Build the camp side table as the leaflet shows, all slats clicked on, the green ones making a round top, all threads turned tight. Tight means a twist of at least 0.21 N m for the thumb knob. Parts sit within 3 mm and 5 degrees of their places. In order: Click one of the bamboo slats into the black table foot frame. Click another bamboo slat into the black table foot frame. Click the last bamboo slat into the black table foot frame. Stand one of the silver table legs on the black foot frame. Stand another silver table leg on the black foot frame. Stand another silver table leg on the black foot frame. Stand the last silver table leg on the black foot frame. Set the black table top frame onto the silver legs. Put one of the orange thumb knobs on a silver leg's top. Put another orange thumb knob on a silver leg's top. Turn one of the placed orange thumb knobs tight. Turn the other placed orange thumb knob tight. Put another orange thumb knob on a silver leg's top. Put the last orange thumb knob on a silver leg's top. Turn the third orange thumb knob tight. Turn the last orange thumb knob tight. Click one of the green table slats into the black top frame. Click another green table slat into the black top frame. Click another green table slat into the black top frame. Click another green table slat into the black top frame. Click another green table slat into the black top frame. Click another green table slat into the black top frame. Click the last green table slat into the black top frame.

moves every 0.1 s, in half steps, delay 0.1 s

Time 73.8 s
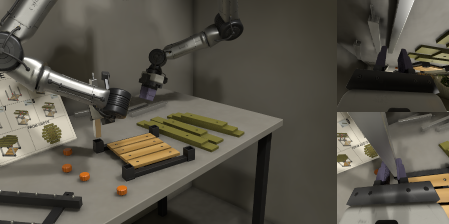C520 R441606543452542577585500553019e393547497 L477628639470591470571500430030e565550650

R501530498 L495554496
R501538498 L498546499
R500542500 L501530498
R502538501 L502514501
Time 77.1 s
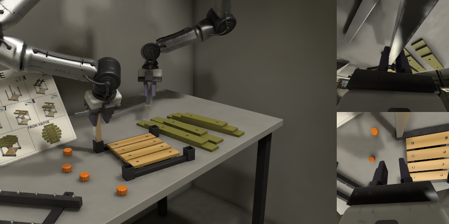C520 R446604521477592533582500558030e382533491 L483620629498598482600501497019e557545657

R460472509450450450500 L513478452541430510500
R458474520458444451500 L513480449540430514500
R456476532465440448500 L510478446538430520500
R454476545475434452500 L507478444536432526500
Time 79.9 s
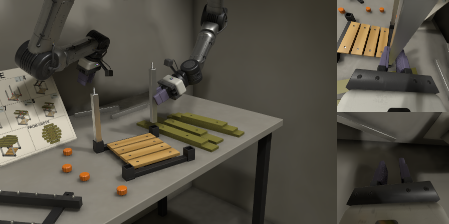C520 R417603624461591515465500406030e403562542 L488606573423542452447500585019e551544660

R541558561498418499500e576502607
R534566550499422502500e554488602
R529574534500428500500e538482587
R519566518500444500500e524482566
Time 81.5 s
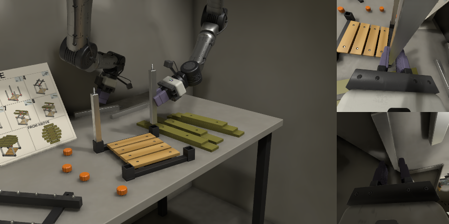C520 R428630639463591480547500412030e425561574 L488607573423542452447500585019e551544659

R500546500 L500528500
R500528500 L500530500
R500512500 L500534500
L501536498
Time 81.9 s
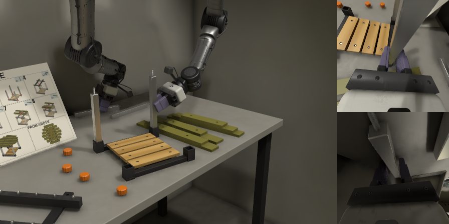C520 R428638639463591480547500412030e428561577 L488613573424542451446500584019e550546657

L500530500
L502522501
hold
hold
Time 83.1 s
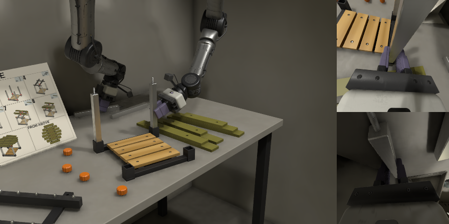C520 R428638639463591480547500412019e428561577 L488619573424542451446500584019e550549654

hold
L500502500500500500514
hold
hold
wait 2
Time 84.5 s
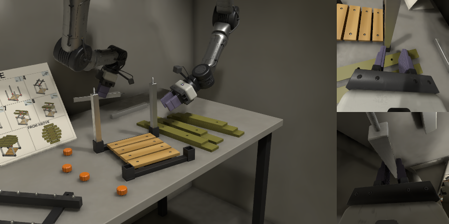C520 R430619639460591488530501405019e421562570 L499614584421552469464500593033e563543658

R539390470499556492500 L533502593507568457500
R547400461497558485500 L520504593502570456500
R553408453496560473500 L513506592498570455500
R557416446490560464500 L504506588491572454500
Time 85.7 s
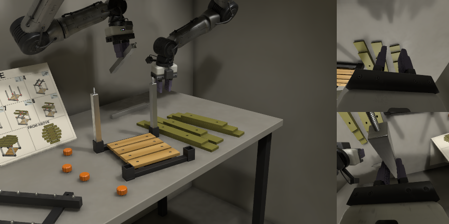C520 R461572601515596477419499441019e387546567 L494614629496600507590501543030e561535666

R537468391454558478500e498472544 L424494524459572490500
R532474387451558484500e512484546 L417496518458572497500
R529478385450558488500e529498544 L413500512460570501500
R523484385454558494500e540500550 L408508508464572507500
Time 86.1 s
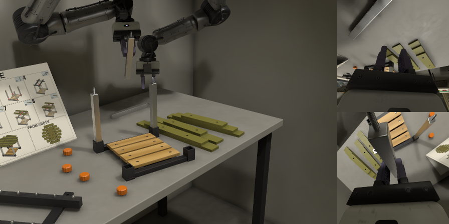C520 R468566579511581443402499479019e386539576 L478613634498598478600500493030e553537666

R520490383453558498500e555512544 L407518504470574512500
R516494382456556503500e565514547 L416532502478572511500
R514500380458556507500e578516550 L436552500489566507500
R509508381464556510500e592518551 L459556500497550503500
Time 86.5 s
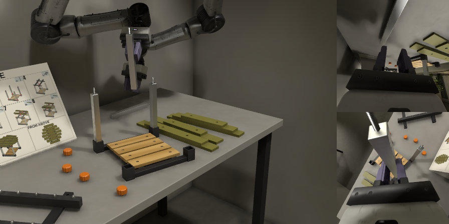C520 R472564555484560422402499519019e396541586 L460618635478591465583499445030e547544660

R506514381468556511500e607522545 L480546499502528501500
R503522382480554509500e622526537 L496528499502510501500
R500532385489554507500e628538510 L502512501
R498542388496554502500e612564459
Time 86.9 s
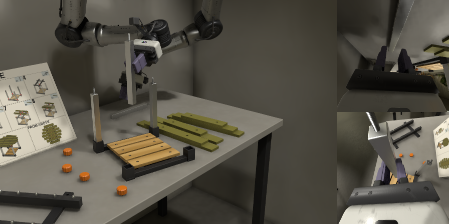C520 R472567533453544423415500552019e417546595 L456625635471591469572499431030e544550653

R496550387497552500500e596578418
R495562391500546500500e576574402 L500502497
R493574400500536500500e562556411
R494584418501522498500e544536433
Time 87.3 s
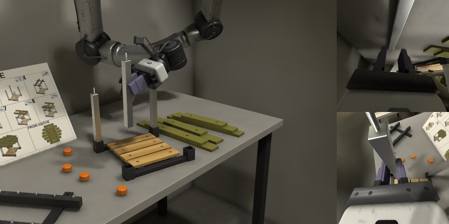C520 R471579508426541446441500581019e437559582 L456626635471591469572500431030e544550653

R495592439e533518460
R496580466501502498500
R498554486
R501528498
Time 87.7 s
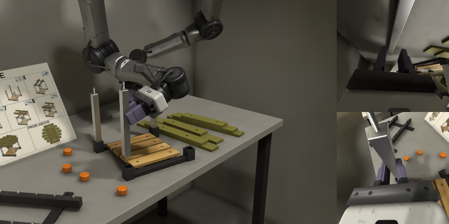C520 R470595497423541452447500585019e444564571 L456626635471591470572500431030e544550653

R500514500
R500508500
R500504500
hold
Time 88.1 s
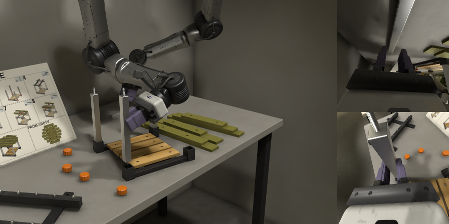C520 R470598497423542452447500585019e444565571 L456626635471591470572500431030e544550653

hold
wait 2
R502508501 L498514499
R502516501500498500500 L500530497500502500500
R500524500 L499548494
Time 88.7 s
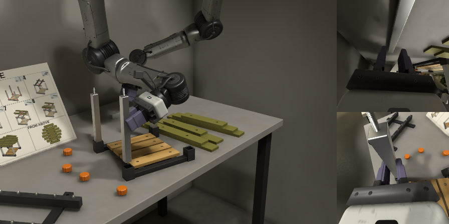C520 R471599497423542452447500585019e444565571 L456627635471591470572500431030e544550653

R501530498 L500556497
R500540500 L498546499
R502544501 L500530500
R500538500
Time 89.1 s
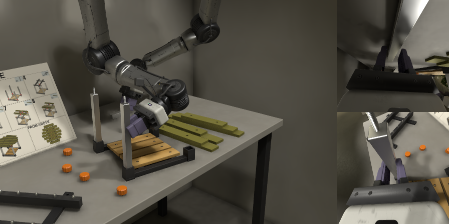C520 R471605497423542451446500584019e445565569 L456637634471591470572500430030e540553649

R500528500 L500504500
R500516500
hold
hold
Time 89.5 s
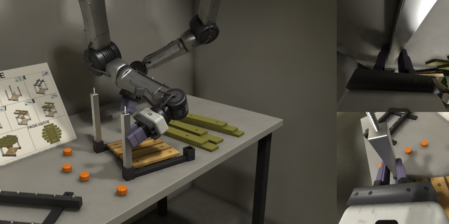C520 R471611497423542451446500584019e446566568 L456639634471591470572500430030e539553648

L500500500500500500480
hold
hold
hold
hold
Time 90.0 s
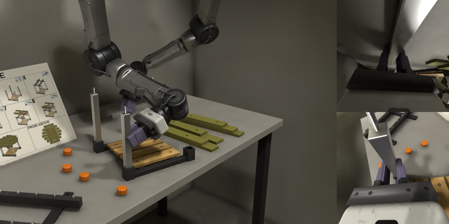C520 R471611497423542451446500584019e446566568 L456639634471591470572500430022e539553648

hold
hold
hold
R500500500498500499514
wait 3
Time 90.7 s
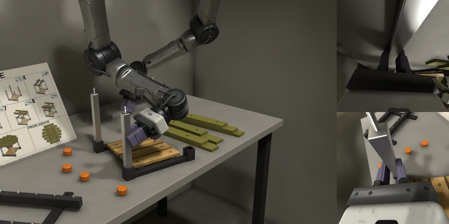C520 R471611497423542451446501584024e446566568 L456639634471591470572500430019e539553648

hold
hold
R508496506 L502492501
R523488516e507500501 L502476501500498500500
R537480530504490495500e495498509 L510452500500486500500
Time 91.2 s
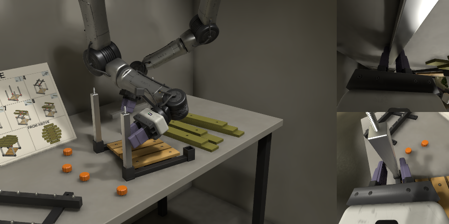C520 R471611497423542451446501584033e446566568 L456638634471591470572500430019e539553648

R541474541511476486500e475490528 L525428494501468498500
R529476554523462475500 L549420490505452497500
R513478564537450463500 L571426485512440492500
R499482568548442459500 L591442476519434489500
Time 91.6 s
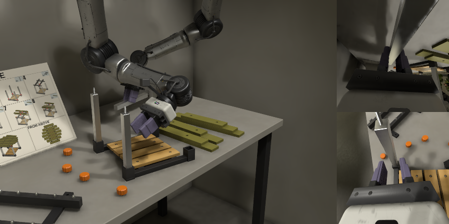C520 R479606505436553444435500576033e441564574 L461625633477592467584501445019e545547656

R490480569555440460500 L596454470526434490500
R490480569560442464500e383462514 L603464465532434492500e542468524
R489480571564442472500 L601470461535434495500e541476515
R489480568566444479500 L599474454534436499500e538484507
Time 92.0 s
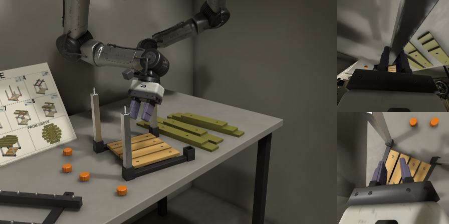C520 R478602520477585453410499543033e418555582 L480615628496597478599501488019e553539664

R489480565567446484500 L593478449534436502500e536490503
R491482552556456491500 L588480445535436508500
R494488533538472497500 L580482439534436512500
R496496515521486499500 L574482434533436516500
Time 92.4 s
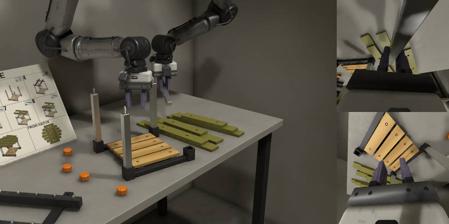C520 R475598533499600490400500506033e404552577 L499610618498600502594501533019e561537665

R498500506 L566482427532436521500
L557482420530436524500
L551484415527436527500e520530465
L542484410523438532500
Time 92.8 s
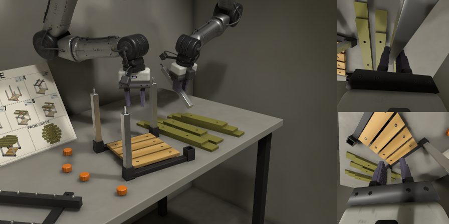C520 R475597535500600500400500500033e403553575 L513606604479596520570500572019e566540661

L535484402520438536500
L527484396515438538500
L520484393511438537500
L512484389507438536500
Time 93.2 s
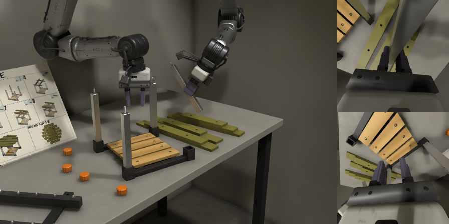C520 R475597535500600500400500500033e403553575 L521603584448584517532500595019e567547653

L506486384503438538500
L499486381499440540500
L494488377496440537500
L487490376491442534500
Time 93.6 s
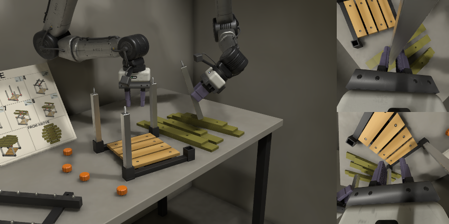C520 R475597535500600500400500500033e404553575 L523600561425566492489500599019e559555645

L479494376486444533500
L475506387487454526500
L474522402492468517500
L478530431495484506500
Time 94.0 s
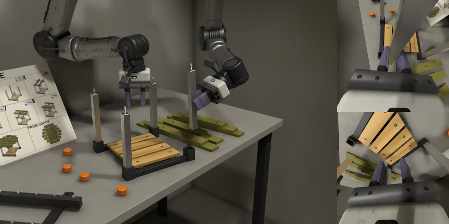C520 R475597535500600500400500500033e404553575 L520599536422546458453500588019e544562635

R501500498 L488526464
L495520491500498500500
L499514502500500500500
L499508502
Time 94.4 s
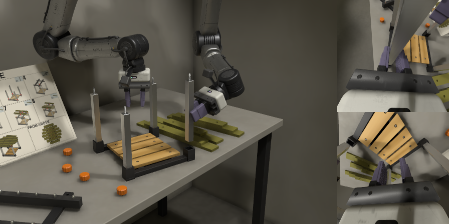C520 R475597535500600500400500500033e404553575 L517604526424542451446500584019e540565627

L500504500
L500502500
hold
hold
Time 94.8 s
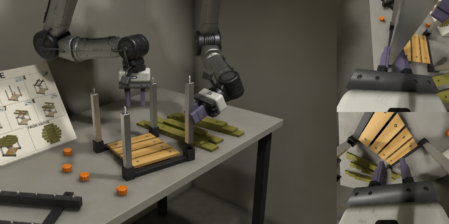C520 R475597535500600500400500500033e404553575 L517605526424542451446500584019e540565627

hold
L500506500e493500497
L500512500
L498520499
L501524498
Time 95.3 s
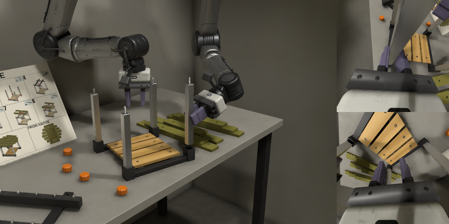C520 R475597535500600500400500500033e404553575 L517607527423542451447500584019e539565627

L501526498
L500528500
L500534500
L500538500
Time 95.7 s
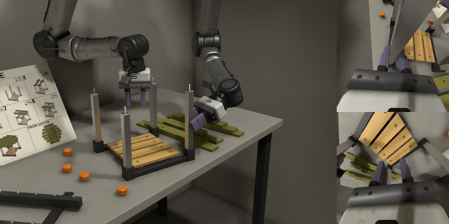C520 R475597535500600500400500500033e404553575 L517613526424542451446500584019e539566625

L500532500
L500520500
L502510501
hold
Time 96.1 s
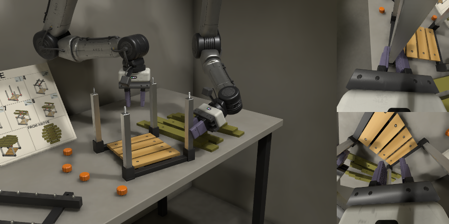C520 R475597535500600500400500500033e404553575 L517618526423542451446500584019e539566623

L500500500
hold
L500500500500502500514
hold
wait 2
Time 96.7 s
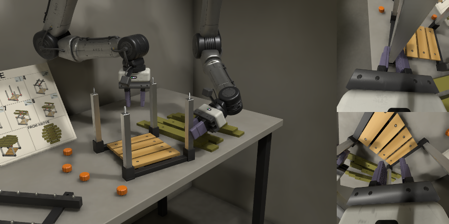C520 R475597535500600500400500500033e404553575 L517619526423542452447500585019e539567622

hold
hold
L502498501
L515492510
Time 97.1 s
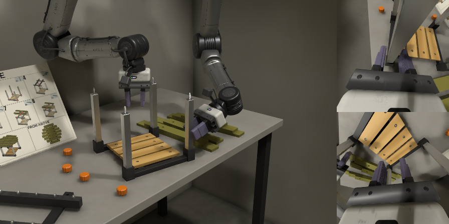C520 R475597535500600500400500500033e404553575 L517619526423542452447500585033e539567622

L532484518501500498500
L551474516508498486500
L562470506518500471500
L562470481530502450500e533506485
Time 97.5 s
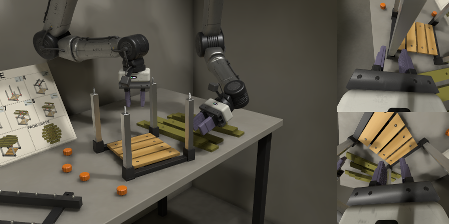C520 R475597535500600500400500500033e404553575 L524615529426549453447500585033e543566626

L562474458540502435500e525518446
L561476444546500424500
L562480442547498422500
L558482447546498424500
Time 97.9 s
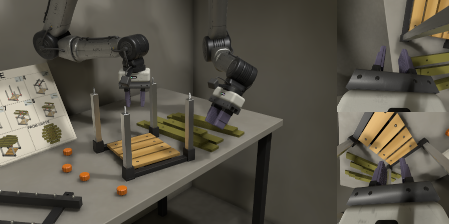C520 R475597535500600500400500500033e404553575 L535610523452582470448500585033e549568618

L549486455542498431500
L532490469532500451500
L518496484518500471500
L508500496
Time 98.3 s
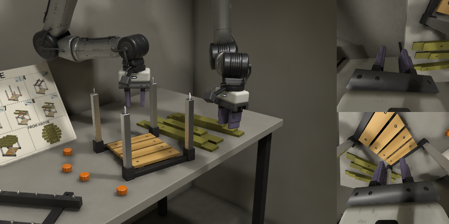C520 R475597535500600500400500500033e404553575 L546607513497600498447500585033e552571597

L503500500503500497500
hold
L498500499
hold
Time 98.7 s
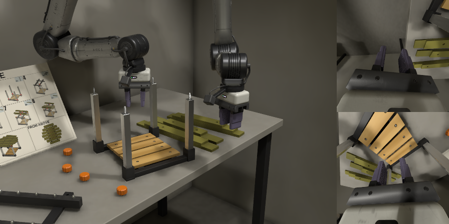C520 R475597535500600500400500500033e404553575 L547607513500600500447500585033e552571594

R500492500e500492500 L500492500e507492498
R500476500e500478500 L500476500e507476498
R500458500e500462500 L500458500e504462498
R500448500e501456498 L500448500e500456497
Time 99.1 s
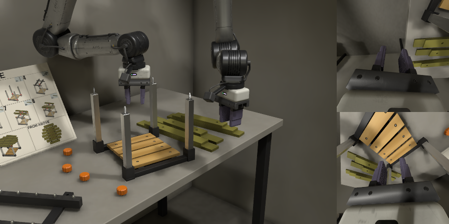C520 R475594535500600500400500500033e404551575 L547604513500600500447500585033e553570594

R500446500e501456498 L500446500e500456497
R500454500e501458498 L500454500e500456497
R500460500e502458501 L500458500e498458499
R499460502e502458501 L500460500e500458500
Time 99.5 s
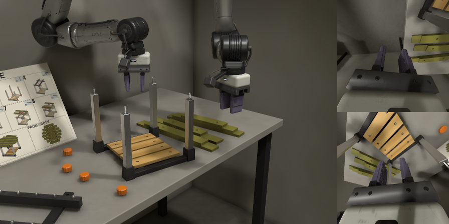C520 R475583535500600500400500500033e404542575 L547593513500600500447500585033e553561594

R500458500e500458500 L500458500e500458500
R500466500e501458498 L500466500e500458500
R500480500e501466498 L500480500e500466500
hold
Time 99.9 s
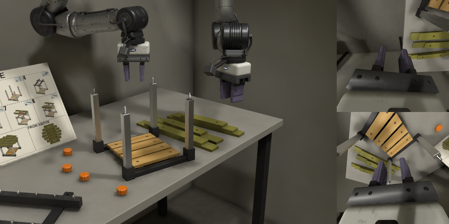C520 R475576535500600500400500500033e404534575 L547586513500600500447500585033e553552594

hold
hold
hold
hold
B501496502
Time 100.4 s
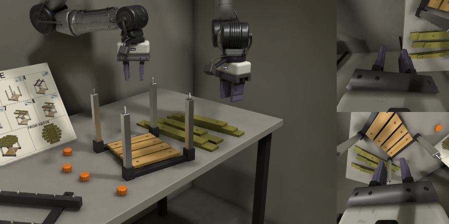C520 R475576535500600500400500500033e404532575 L547586513500600500447500585033e553550594

B503488508
B507476515
L495500496500500500500 B511465522
B514454527
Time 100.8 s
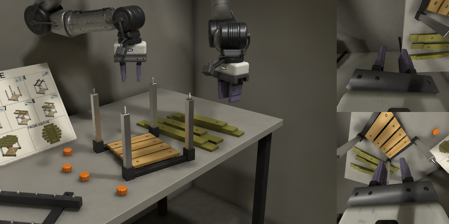C520 R473576532500600500400500498033e400532570 L545586512500600500445500584033e549550592

B515446533
B515439537
B515434539
B514432540
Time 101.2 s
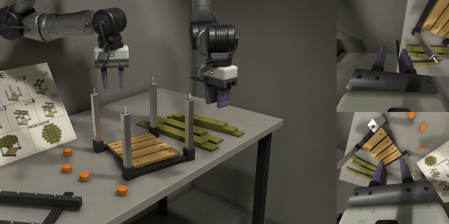C520 R461576514500600500401500489033e386531546 L535586501500600500438500578033e532550582

B512432540
B509435539
B507440536
B504447532
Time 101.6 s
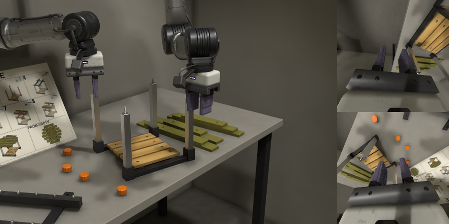C520 R444576490500600500403500477033e368531516 L519586486500600500428500570033e509550568

B502456526
B501466520
B501478513
B500490506
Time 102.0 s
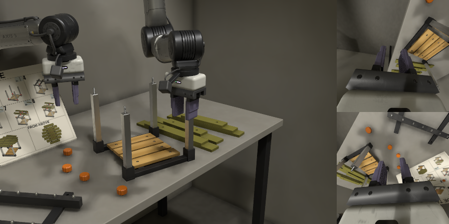C520 R435576477500600500405500470033e356531495 L510586478500600500424500565033e493550558

hold
hold
hold
hold
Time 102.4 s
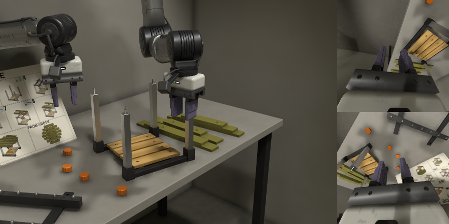C520 R435576477500600500405500469033e355531493 L510586478500600500423500564033e491550557

hold
hold
hold
R494500494500496500500 L507500500500508500500
R486506485500490500500 L519500500500518500500
